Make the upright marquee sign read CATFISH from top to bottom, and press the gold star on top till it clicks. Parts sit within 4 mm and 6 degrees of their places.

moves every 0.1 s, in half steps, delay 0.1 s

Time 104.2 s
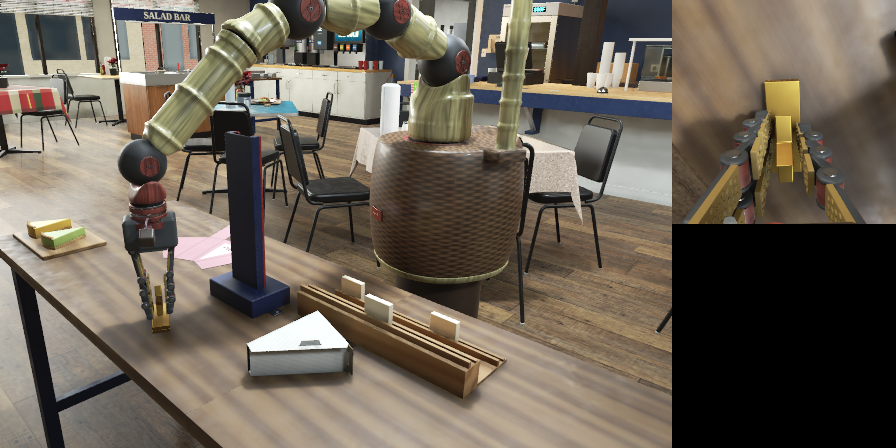C518 R418617475500600500595500530018e485481523

hold
hold
hold
hold
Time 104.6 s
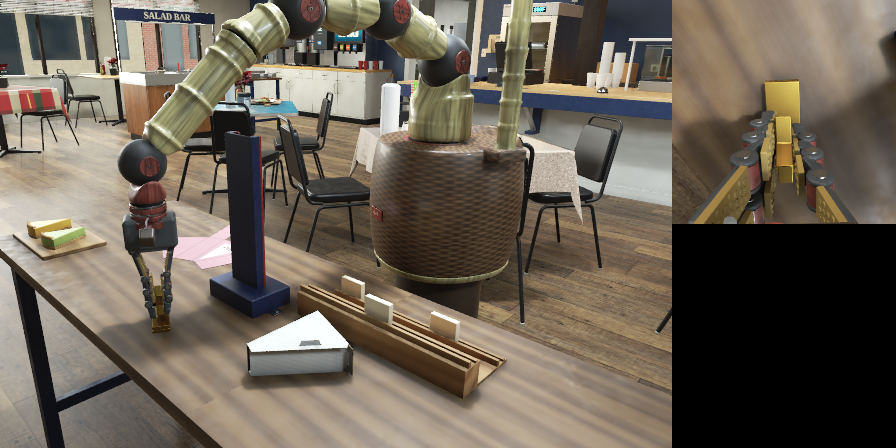C518 R418617475501600500595499530011e485481523

hold
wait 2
R502476502
R502454502
R502424502
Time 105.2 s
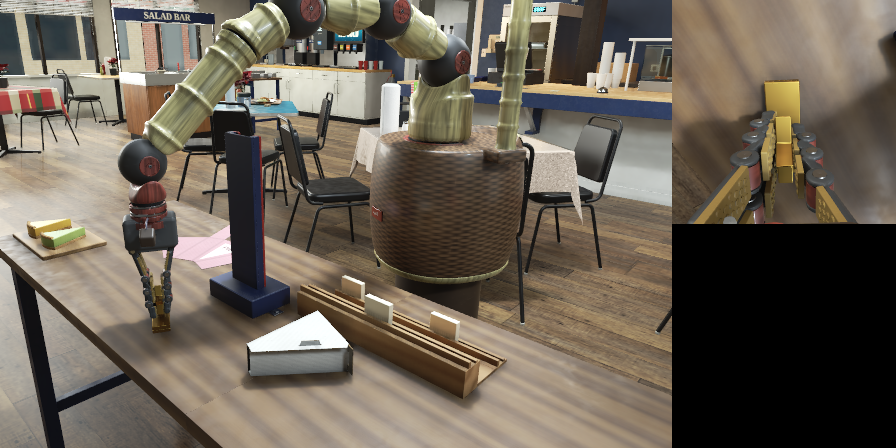C518 R418617475501600500595499530011e485480523

R504406504500498500500
R506390504500496502500
R510386507500492502500
R511384509500488502500
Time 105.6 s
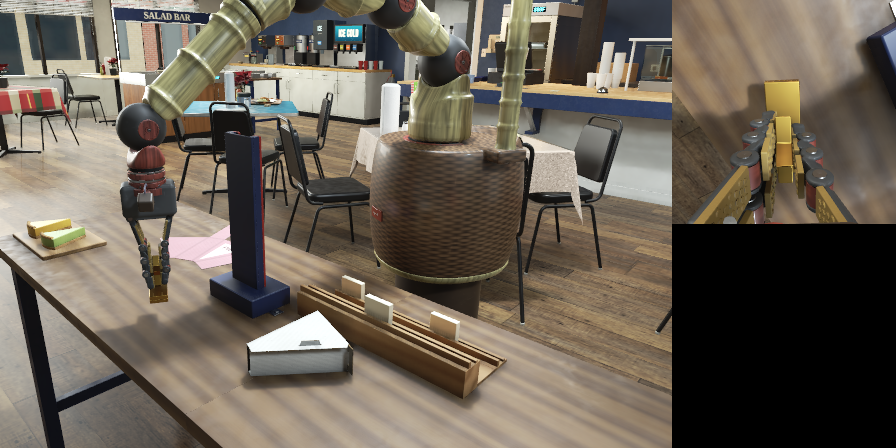C518 R419599475499600499595501531011e489467526

R513384509502484502500
R515384509502482504500
R515386511500482504500
R515386511500482504500
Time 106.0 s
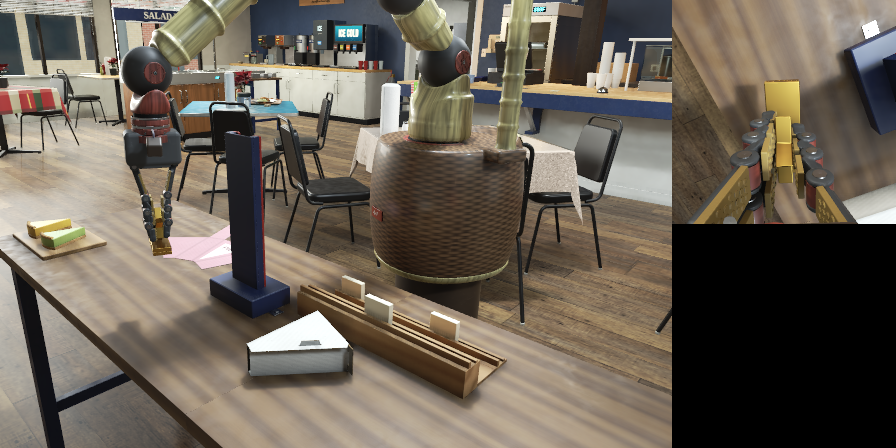C518 R421579476497600499592503539011e496449530

R517384511500482502500
R517384511500482502500
R517386511500484502500
R519388513500484504500
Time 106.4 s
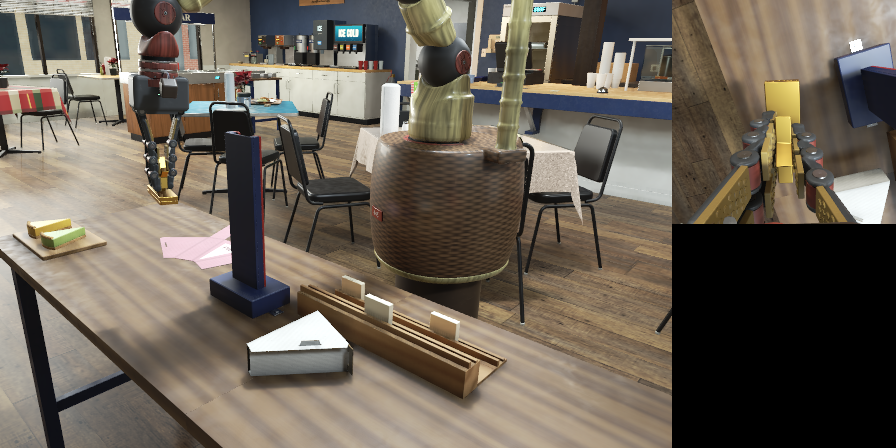C518 R425553478494600498585506552011e505435536

R525388516500482504500
R541396525498482504500
R558410536498482504500
R575432545498484502500
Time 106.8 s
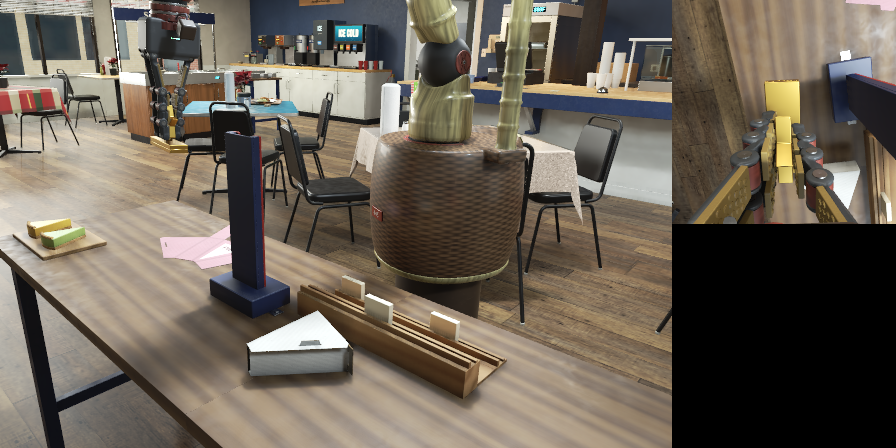C518 R430531482491599496578510562011e515422543

R587452552500486502500
R591476556500490500500
R589492554500494500500
R575508547
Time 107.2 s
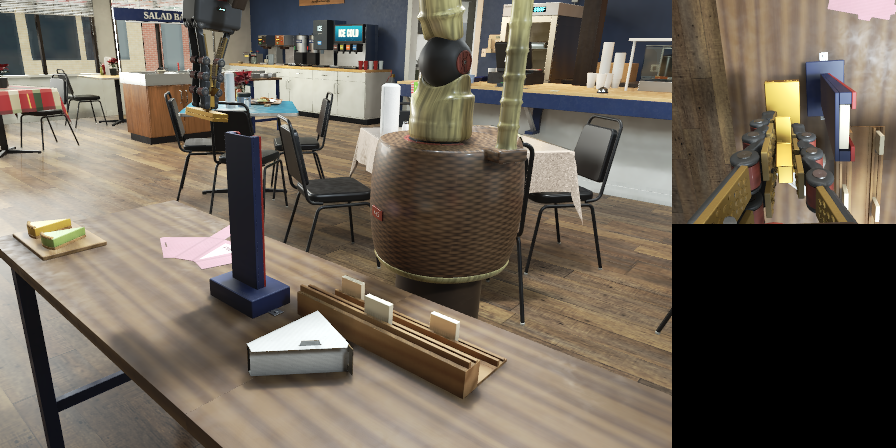C518 R447521491488599494571513569011e531409555

R558520536
R535528522
R515526511
R506516504
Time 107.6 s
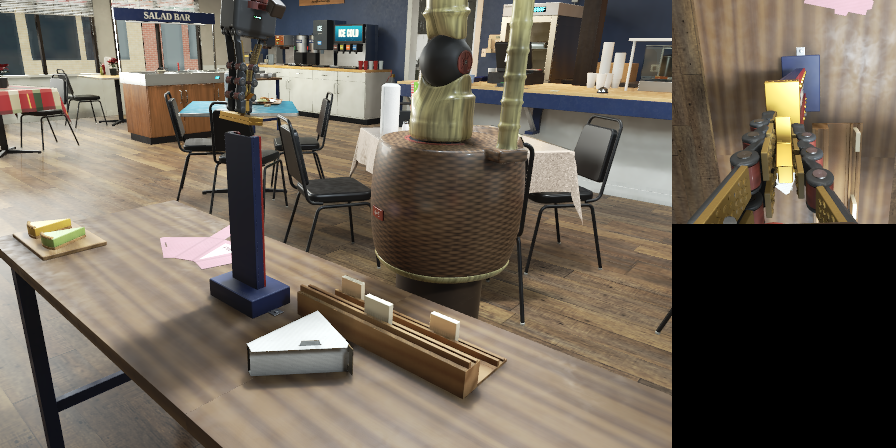C518 R459525499488599494570513570011e539406560

hold
hold
hold
hold
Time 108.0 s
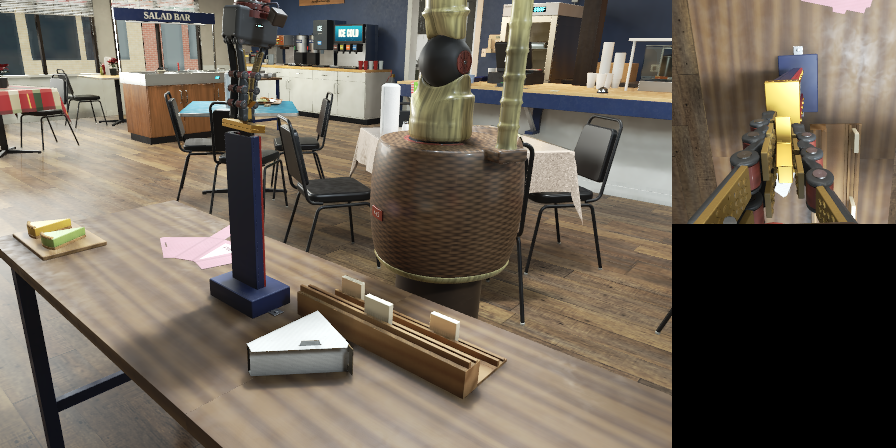C518 R459527499489599494570512570011e539406560

hold
R502502502500498500500
R504506504
R504508504
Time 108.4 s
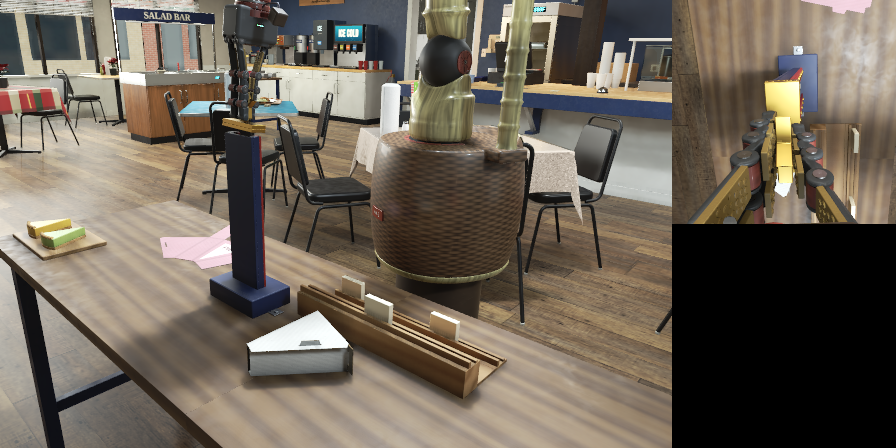C518 R459527499489599494570512570011e539406560

R502504504
R502504504
R502504502
R502504502
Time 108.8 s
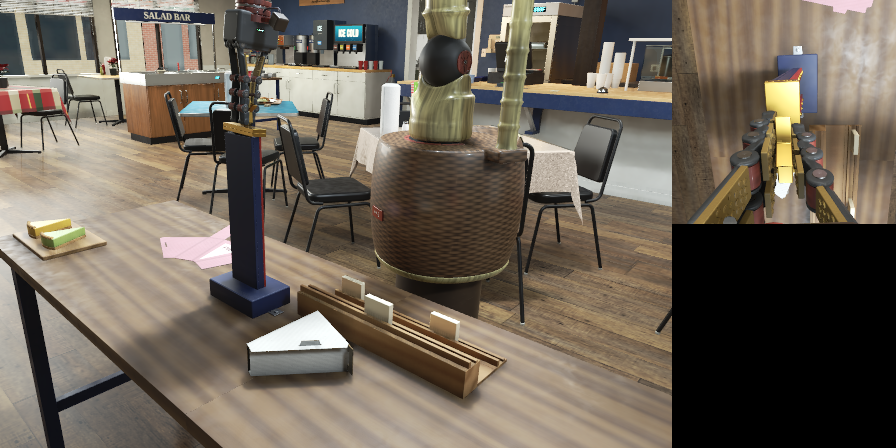C518 R460529499489599494570512571011e539407560

R502504502
R502496502
hold
hold
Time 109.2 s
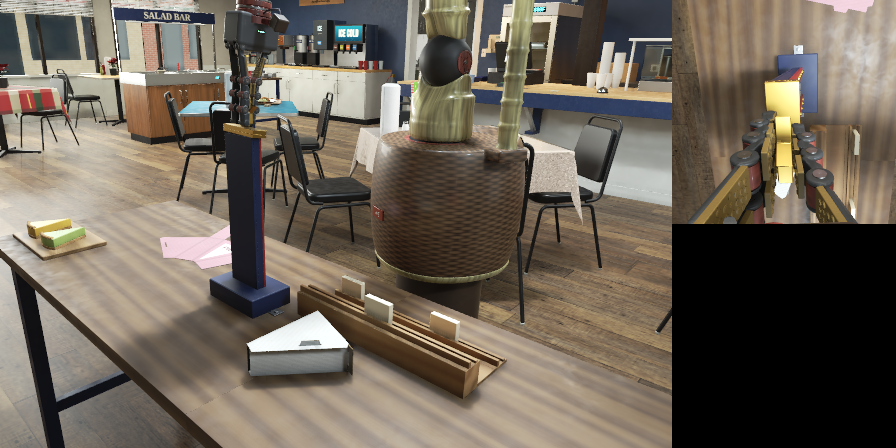C518 R460530499489599493570513571011e538407559

hold
hold
hold
R496498504
R488498503
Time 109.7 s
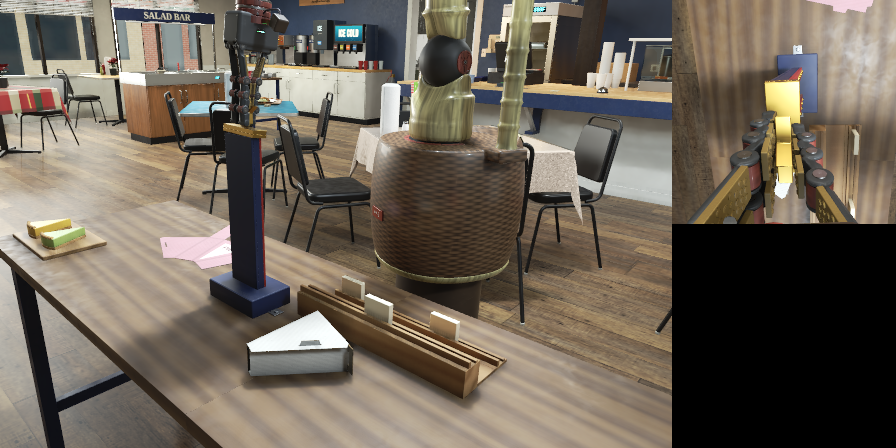C518 R460530499489599494570512571011e538407559

R488498503502500494500
R494498502505500490500
R496500502507500490500
R498500502507500490500
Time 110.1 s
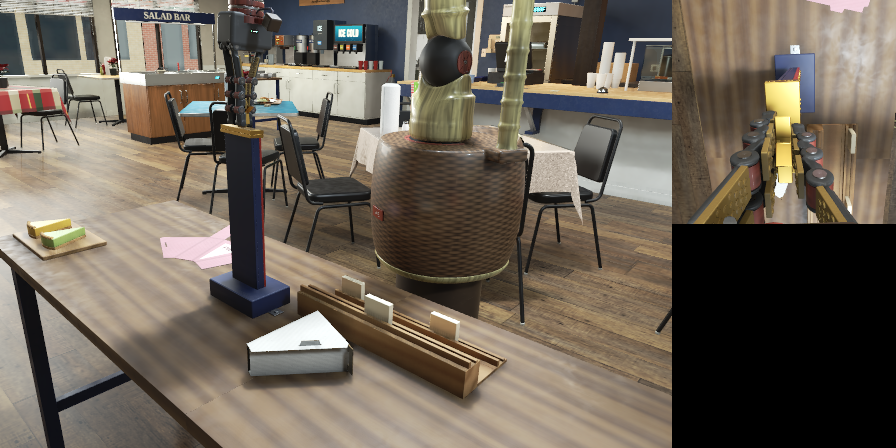C518 R458530499493600496570508571011e535408558

R500502502505500492500
R502502502504500494500
hold
hold
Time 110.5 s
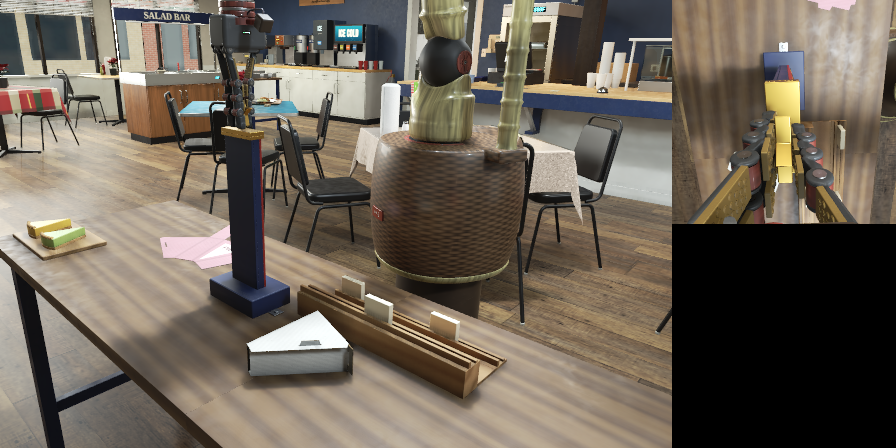C518 R458531498500600500570500571011e531410555

hold
R502506504
R504512504
R504518504
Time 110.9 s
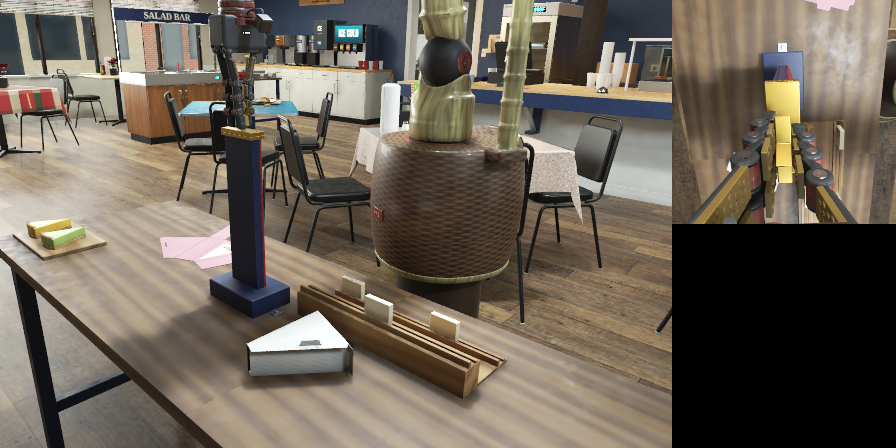C518 R458531498500600500570500571011e531410555

R506524504
hold
R506524504500500498500
hold
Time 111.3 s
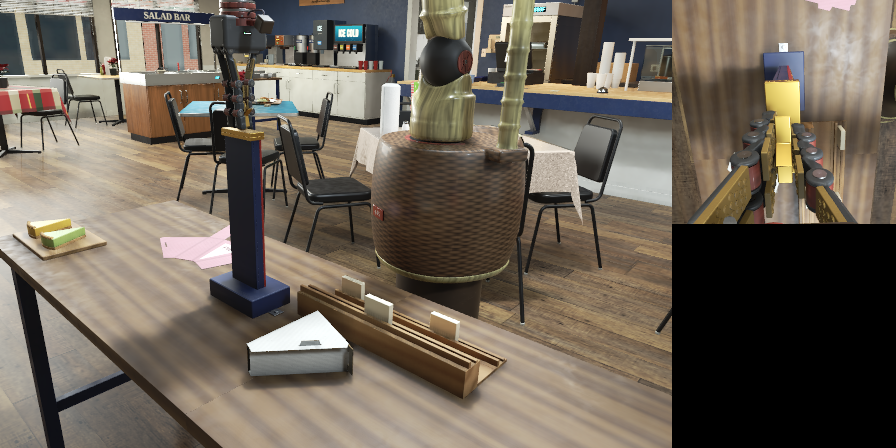C518 R458531498499600500570501571011e531410554

hold
R504512504
R504502504500500498511
R504500504
hold
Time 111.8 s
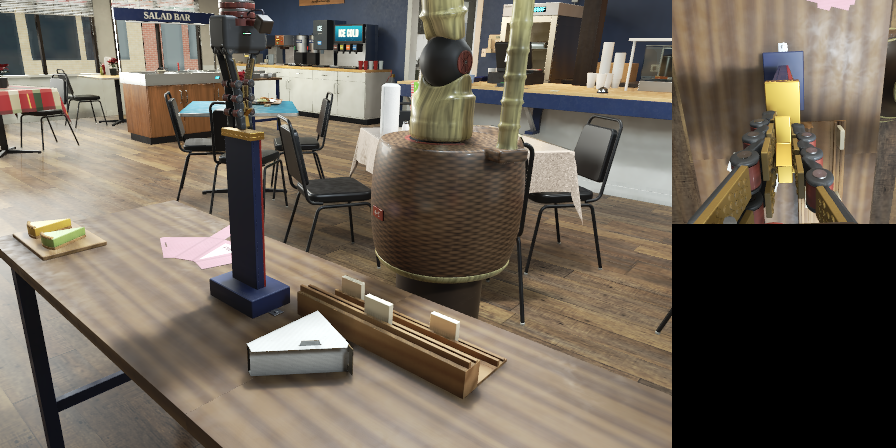C518 R458531498500600500570500571011e531410554

hold
hold
R504496504
hold
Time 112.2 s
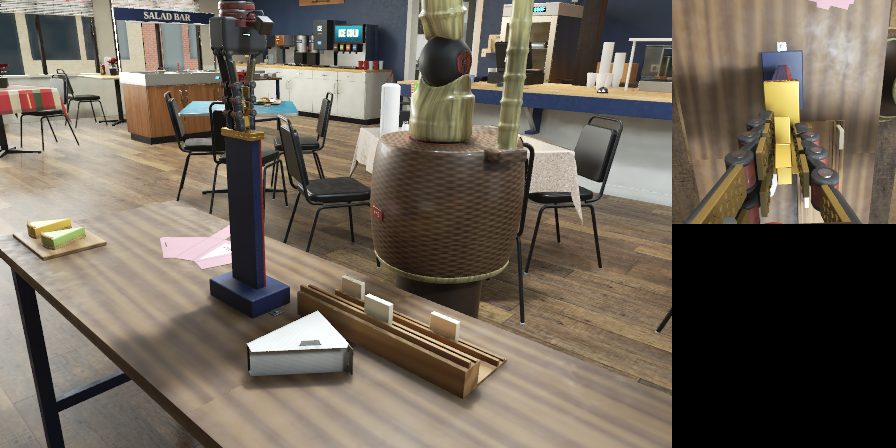C518 R458532499500600500570500571020e531410555

hold
R502494502500500500540
R502478502500500500540
R502458502500500500540
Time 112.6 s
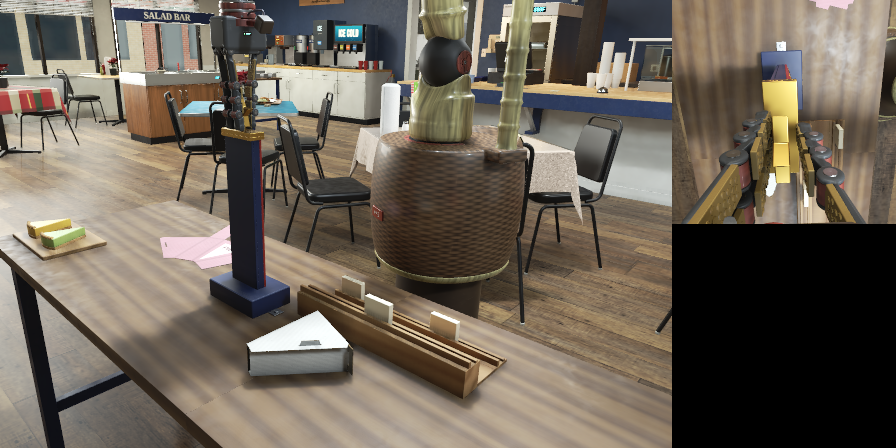C518 R458531499500600500570500571023e531410555

R502430502500500500540
R502412504500500500540
R507410508500500500540
R517424515500500500540
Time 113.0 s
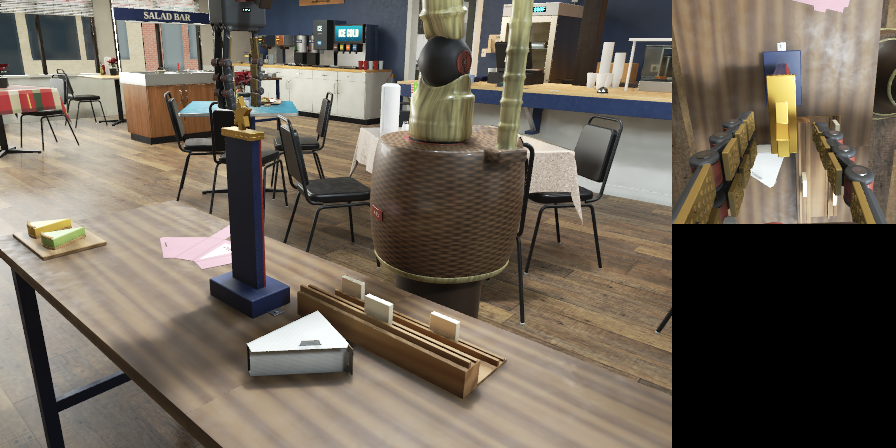C518 R458519499500600500570500571058e535407558

R536446528500500500540
R555466542500500500540
R573478555500500500540
R582484561500500500538
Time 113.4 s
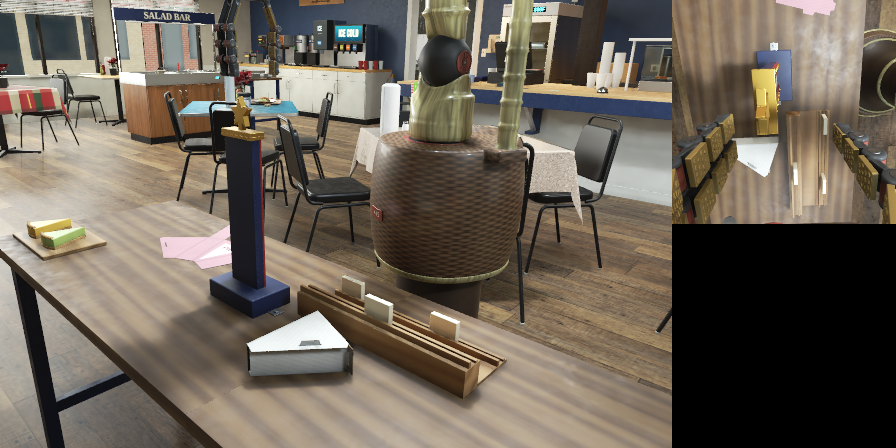C518 R465507504500600500570500571094e544402564

R578490559
R565492550
R546494535
R529496524
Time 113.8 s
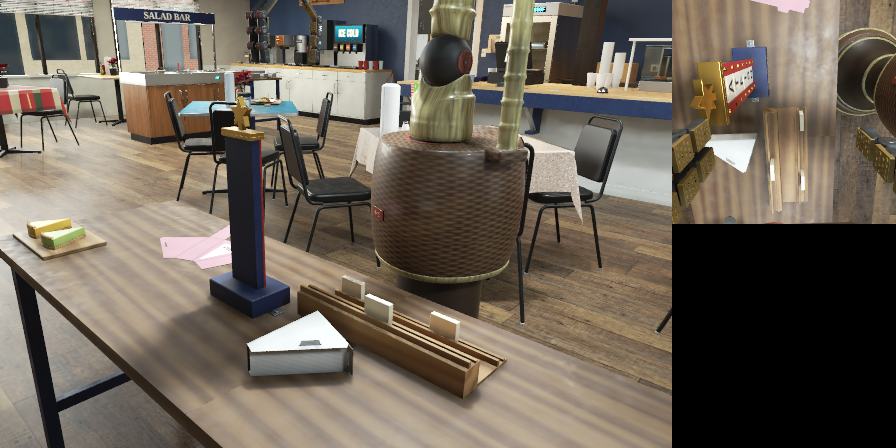C518 R479505514499600499570501571124e559398575

R515498513
hold
hold
hold
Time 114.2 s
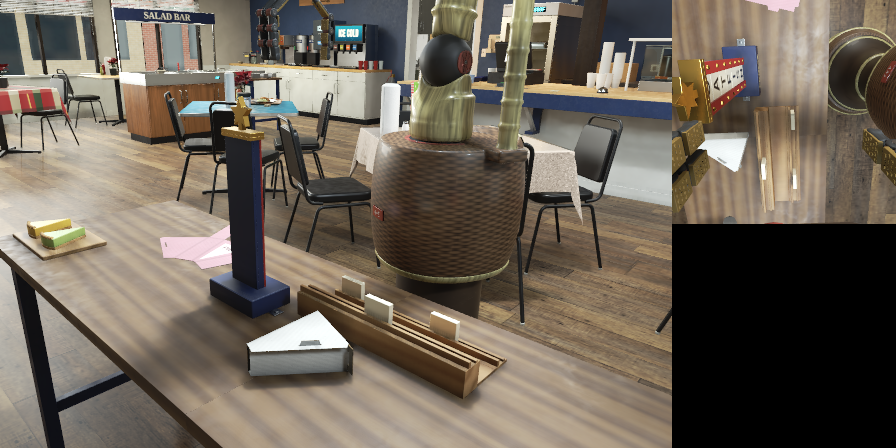C518 R484505518499600500570500571132e562398578

hold
hold
hold
hold
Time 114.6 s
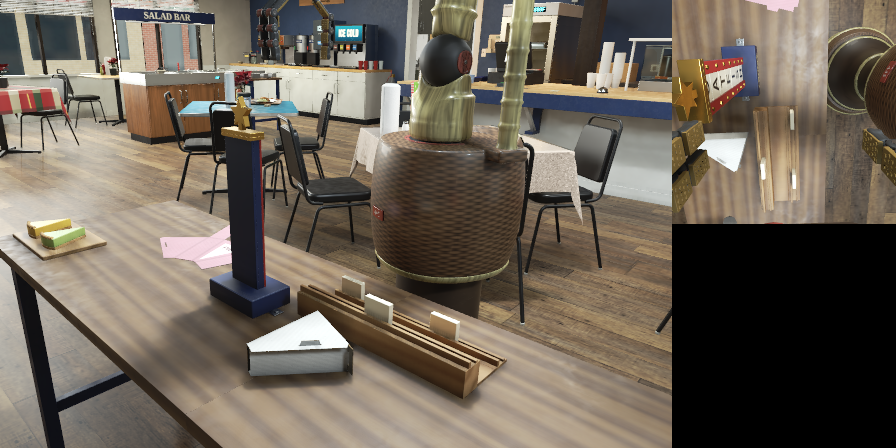C518 R484505518500600500570500571132e562398578

hold
hold
hold
hold
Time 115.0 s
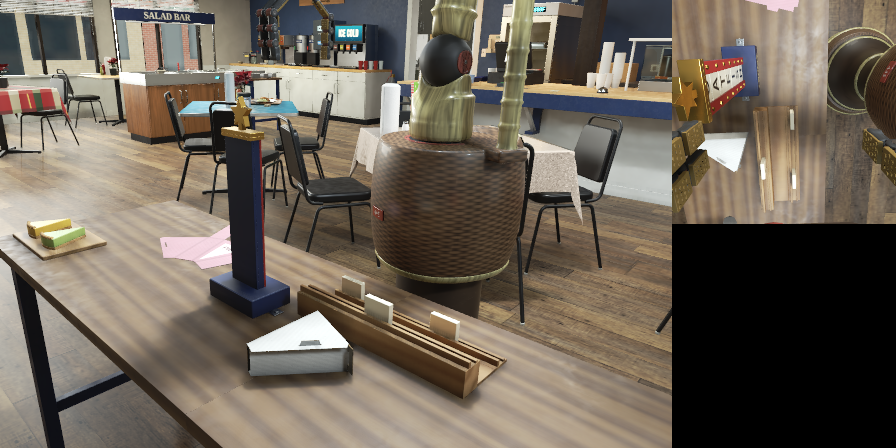C518 R484505518500600500570500571132e562398578

done
